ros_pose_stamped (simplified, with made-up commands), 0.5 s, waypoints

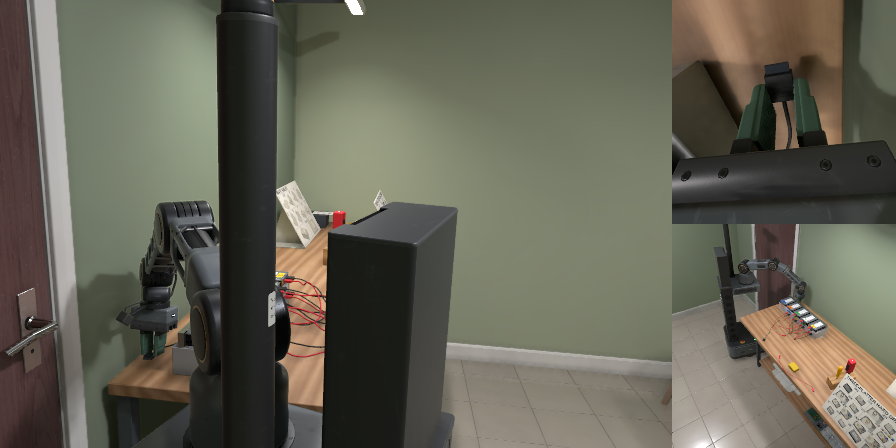R 528 -334 38, -4 16 -99, 98 22 0, 20. Base. Camera -312 562 598, 38 -90 -20, -92 -39 3
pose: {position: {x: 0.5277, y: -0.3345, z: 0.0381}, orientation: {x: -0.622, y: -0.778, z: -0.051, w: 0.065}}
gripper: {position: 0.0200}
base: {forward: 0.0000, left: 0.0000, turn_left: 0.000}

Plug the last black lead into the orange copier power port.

pose: {position: {x: 0.5023, y: -0.2698, z: 0.2212}, orientation: {x: -0.622, y: -0.779, z: -0.051, w: 0.066}}
gripper: {position: 0.0000}
